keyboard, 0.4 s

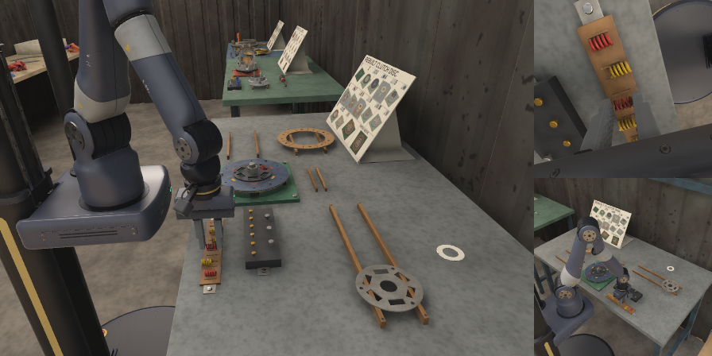R -131 461 615, 0 100 1, -100 0 -2, 24. Base. Camera 498, -1 46 89, 100 3 0

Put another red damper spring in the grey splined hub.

> d7 r52 w26 x4
